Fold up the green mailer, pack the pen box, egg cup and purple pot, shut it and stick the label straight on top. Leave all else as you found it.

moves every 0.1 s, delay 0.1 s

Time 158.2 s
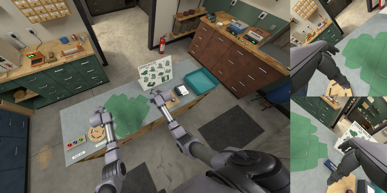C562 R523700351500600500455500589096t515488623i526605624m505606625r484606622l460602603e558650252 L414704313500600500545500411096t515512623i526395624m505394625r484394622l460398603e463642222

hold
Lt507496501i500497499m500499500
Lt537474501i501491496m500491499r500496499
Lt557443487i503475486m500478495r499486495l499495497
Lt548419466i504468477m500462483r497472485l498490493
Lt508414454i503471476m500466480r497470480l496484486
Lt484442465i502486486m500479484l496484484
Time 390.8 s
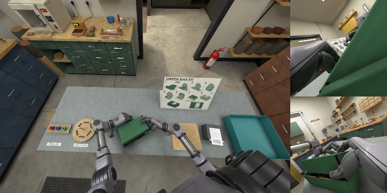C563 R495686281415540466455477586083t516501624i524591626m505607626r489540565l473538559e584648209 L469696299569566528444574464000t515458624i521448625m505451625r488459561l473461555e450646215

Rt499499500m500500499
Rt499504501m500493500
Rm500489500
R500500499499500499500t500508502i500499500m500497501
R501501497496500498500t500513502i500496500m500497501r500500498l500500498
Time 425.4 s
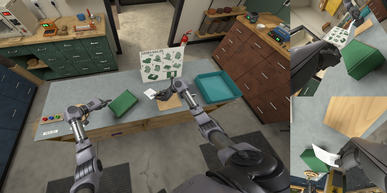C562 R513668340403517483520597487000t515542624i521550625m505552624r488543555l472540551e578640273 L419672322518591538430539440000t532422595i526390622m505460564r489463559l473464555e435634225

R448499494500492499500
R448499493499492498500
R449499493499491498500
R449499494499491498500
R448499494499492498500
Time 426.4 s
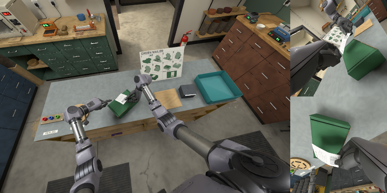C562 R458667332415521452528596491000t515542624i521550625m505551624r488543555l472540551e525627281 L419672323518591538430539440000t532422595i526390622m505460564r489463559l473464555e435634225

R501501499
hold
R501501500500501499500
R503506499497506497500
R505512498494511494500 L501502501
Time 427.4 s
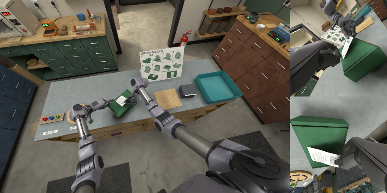C562 R459680332412529464541587471000t515542624i521550625m505551624r488543555l472540551e524625282 L423681328519591536431539439000t532422595i526390622m505460564r489463559l473464555e437630232

L503505502
R500501499500500499500m500487493
hold
hold
hold
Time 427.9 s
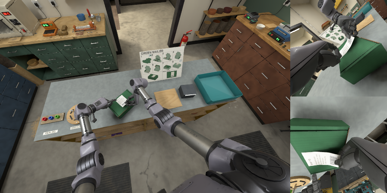C562 R460682332412531463543585470000t515542624i521550625m505552625r488543555l472540551e524624283 L424684329519591537432539438000t532422595i526390622m505460564r489463559l473464555e438630232

hold
L503509506
L506517511
L505519508
L502518502
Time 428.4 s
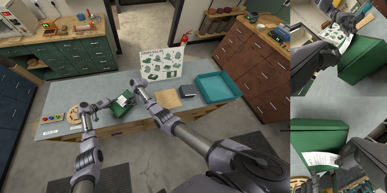C562 R460682332412531463543585470000t515542624i521550625m505552625r488543555l472540551e524624283 L426690332519591537432539439000t532422595i526390622m505460564r489463559l473464555e436625237

L500516500
L499511500
L500507500499500500500
Rt505524489i499484493m500490495 Lt500502502
Rt502509497i500494498m500497498 Lt500504503
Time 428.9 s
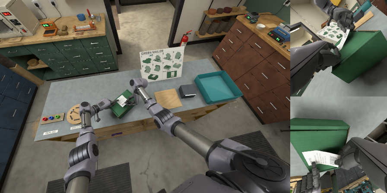C562 R460682332412531463543585470000t515541624i521550625m505552625r488543555l472540551e524624283 L426694332520591537432540439000t533419592i527387620m505460564r489463559l473464555e433619242

Rt500499500i500501500m500501500 Lt500504504i500504501
Lt500505505
Ri500501500m500501500 Li500505502
Rt500500499i500501500 Lt500505506
Rt500498500i500503500m500503500 Lt500506506i499505502
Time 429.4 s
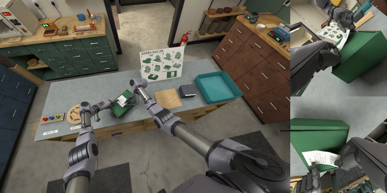C562 R460682332412531463543585470000t515539624i521552626m505554625r488543555l472540551e524624283 L426694332520591537432540439000t533420592i527388620m505460564r489463559l473464555e433619242

Rt500493500i501509499m500507500r500499503l500499502 Lt500506506i499506502
Rt500490501i501515500m500509500r500497506l500499504 Lt500506507
R501500500t500493500i501514498m500507500r500498507l500499504
Rt500497500i501510499m500504500r500499506l500499505 Lt500506507i499506502
Ri500501500r500500504l500499504
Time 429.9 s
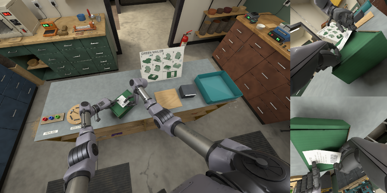C562 R459681332412531463543585470019t515530624i522565624m505564625r489541563l473538556e524624283 L426693332521591537432540439000t533421593i527389621m505460564r489463559l473464555e433619242

Rm500502500r500500503l500499503 Lt500507507
Ri500500501l500500502
Ri500499501
Lt500507507
Ri500498500m500502500
R503501499 Li499506502
R506501497
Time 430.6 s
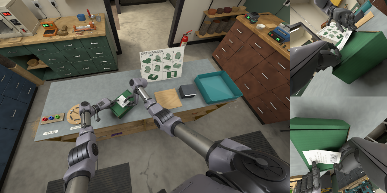C562 R459681332412531463543585470019t515530624i522564625m505564625r489541566l473538559e524624283 L426693332521591537432540439000t533421594i526390621m505460564r489463559l473464555e433619242

R510501495 Lt500507508
R515500494500502500500m500501501
R520497494500504500500m500499500 Li499505503
R528492498500506501500m500498500
R534488505500506501500t500497500i500503500m500501500
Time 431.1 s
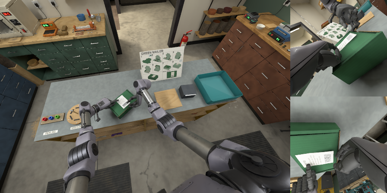C562 R469680330410532469541585468019t515530624i522564625m505564625r489541566l473538559e531634276 L426693333521591537432540439000t533422595i526390622m505460564r489463559l473464555e433619242

R536487512499506500500t500494500i501506500m500505500 Li499507502
R534487518499507500500t500491500i501509500m500509500 L500506497i499508502
R532487522500507501500t500490500i501510500m500510500 L500499497i499507502
R530488523500506501500t500490500i501510500m500510500 L501493496t499506505i500504501
R528488525500506500500 L506493492i500503501
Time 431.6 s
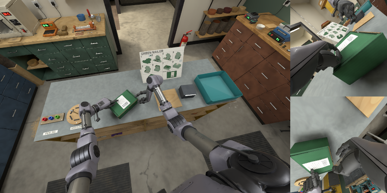C562 R487672340407531480537585462043t515518624i523576625m505576625r489541566l473538559e547636280 L426692332520591536432539438000t533427600i526395623m505460564r489463559l473464555e435624239

R526488525500506500500 L512494488t500498497i500498499
R516493515500504500500 L516497486t500495495i501495498
L515499486t501495495
L507504491i500497499
L502510497t500498498
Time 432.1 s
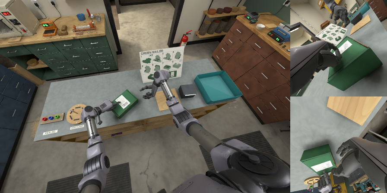C562 R493669347406531486534585460050t515515624i523579625m505579625r489541566l473538559e552634284 L433690325519591536432539438000t533423595i526391622m505460564r489463559l473464555e444635229

L500513501
R501500500 L500512500
L500508499
L500505499
L501496500t500503503
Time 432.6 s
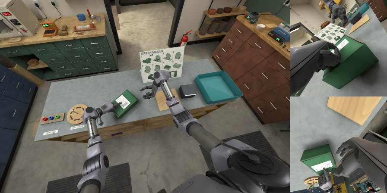C562 R494669347406531486534585460050t515515624i523579625m505579625r489541566l473538559e553634284 L433694326520591537432540439000t532420592i527387620m505460564r489463559l473464555e443634230

L502489499t500504504i500504501
L507489494t500502502
L512494488t500500501i500501500
L516497485t500499499i500499500
L516499486t500499499
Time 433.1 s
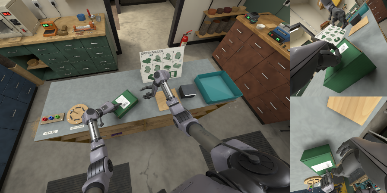C562 R494669347406531486534585460050t515515624i523579625m505579625r489541566l473538559e552634284 L438690321519591536432539438000t533422595i526391621m505460564r489463559l473464555e449639223

L509505492
L503510497
L500512500
L499512500
L500508500
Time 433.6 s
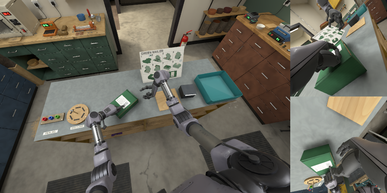C562 R494669347406531486534585460050t515515624i523579625m505579625r489541566l473538559e552634284 L440694319520591536432540439000t533421593i527389621m505460564r489463559l473464555e451640221

L500503500
L501491500t500502503
L499477498t500503503i500503501
R500500500 L491466490t500501501
L482462481i500500501
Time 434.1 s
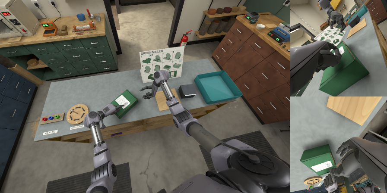C562 R494669348406531486534585460050t515515624i523579625m505579625r489541566l473538559e552634284 L438685317519591536432539438000t533422595i526391621m505460564r489463559l473464555e451642219

L475468472i500499500
L471474467
L470477464
L472481466
L482489479
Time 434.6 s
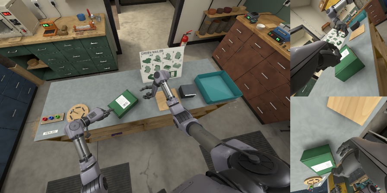C562 R494669347406531486534585460050t515515624i523579625m505579625r489541566l473538559e552634284 L424670300519591536432539438000t533422595i526390621m505460564r489463559l473464555e439645203

hold
hold
hold
hold
hold
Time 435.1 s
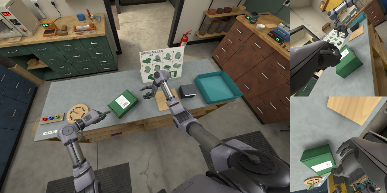C562 R494669347406531486534585460050t515515624i523579625m505579625r489541566l473538559e552634284 L422669298520591536432539438000t533422595i526390621m505460564r489463559l473464555e437645201

L500500500
hold
hold
hold
hold
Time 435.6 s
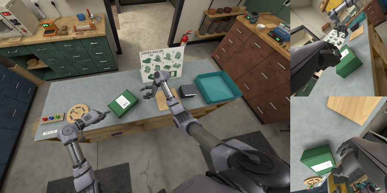C562 R494669347406531486534585460050t515515624i523579625m505579625r489541566l473538559e552634284 L422669298520591536432539438000t533422595i526390621m505460564r489463559l473464555e437645201

hold
hold
hold
hold
hold
